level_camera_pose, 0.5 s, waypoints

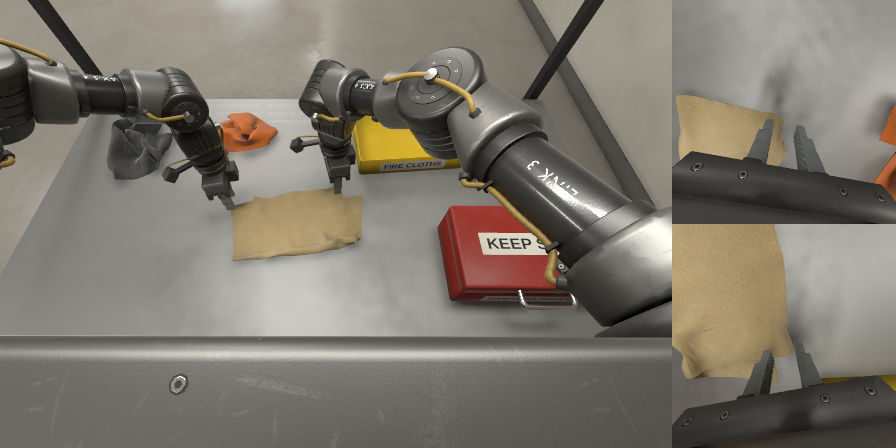R -1 636 471, 1 100 -4, -21 4 98, 31. L -265 636 423, 1 100 -5, -20 5 98, 29. Base. Head 0 61. Camera 675, 0 87 48, 100 0 0
R500659368501600496479504598031 L434659356501600495480505598029 B500500500 E500500

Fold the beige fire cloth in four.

R500666368500600495494505600031 L437665353501600495472505596030
